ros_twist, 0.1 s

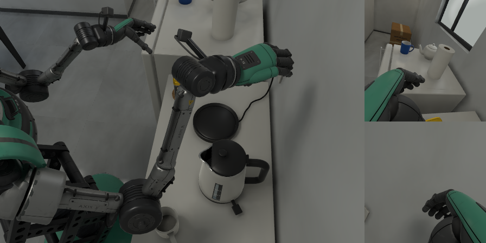R 597 -340 466, 53 1 -85, 82 -25 51, 60, tips 15 9 125, 21 84 126, 4 84 125, -12 85 122, -27 87 109. L 552 93 306, 64 -51 -57, -62 -78 -1, 96, tips 15 13 123, 21 -106 124, 4 -106 125, -13 -107 122, -27 -101 104. Camera 207 -586 927, 30 46 -84, 80 -60 -4

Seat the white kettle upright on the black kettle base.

right_twist: {linear: {x: -0.002, y: -0.044, z: -0.252}, angular: {x: -0.82, y: 0.61, z: 1.11}}
right_gripper: {position: 0.060}
right_thumb: {thumb_x: 0.000, thumb_y: 0.000, thumb_z: 0.000}
right_index: {index_x: 0.000, index_y: 0.000, index_z: 0.000}
right_middle: {middle_x: 0.000, middle_y: 0.000, middle_z: 0.000}
right_ring: {ring_x: 0.000, ring_y: 0.000, ring_z: 0.000}
right_little: {little_x: 0.000, little_y: 0.000, little_z: 0.000}
left_twist: {linear: {x: 0.000, y: 0.000, z: 0.000}, angular: {x: 0.00, y: 0.00, z: 0.00}}
left_gripper: {position: 0.096}
left_thumb: {thumb_x: 0.000, thumb_y: 0.000, thumb_z: 0.000}
left_index: {index_x: 0.000, index_y: 0.000, index_z: 0.000}
left_middle: {middle_x: 0.000, middle_y: 0.000, middle_z: 0.000}
left_ring: {ring_x: 0.000, ring_y: 0.000, ring_z: 0.000}
left_little: {little_x: 0.000, little_y: 0.000, little_z: 0.000}
